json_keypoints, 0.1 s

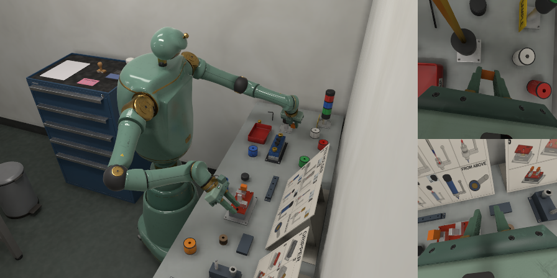R 507 -355 158, 74 -1 -67, -1 -100 1, 29. L 604 396 84, 10 44 -89, 98 -21 1, 25. Base. Camera 785 -1231 1157, -32 74 -59, 93 37 -4
{"right": {"points": [417.7, -353.2, 237.9, 506.9, -330.0, 157.3, 506.5, -379.1, 157.7]}, "left": {"points": [591.7, 344.2, 190.9, 626.1, 391.7, 83.8, 581.6, 401.1, 83.3]}, "base": [0.0, 0.0, 0.000]}

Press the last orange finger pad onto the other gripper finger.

{"right": {"points": [417.5, -353.2, 238.0, 506.7, -330.0, 157.3, 506.4, -379.2, 157.8]}, "left": {"points": [580.6, 328.0, 233.4, 602.2, 378.4, 126.1, 582.6, 382.3, 125.9]}, "base": [0.2, -0.2, 0.000]}
